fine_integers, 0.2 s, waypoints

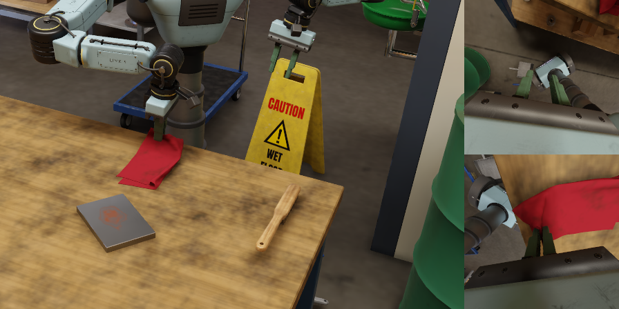R 418 -234 46, -11 -2 -99, 76 -64 -7, 7. L 390 108 171, 1 -22 -98, -68 -71 15, 35. Camera 1809 -737 885, -76 39 -51, 41 91 8
41826,-23403,4588,-28146,-13193,1738,695,38982,10826,17098,27336,-10793,1396,3471

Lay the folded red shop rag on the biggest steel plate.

41676,-23730,3547,-26155,-12701,2680,634,38997,10821,17079,27336,-10792,1391,3471
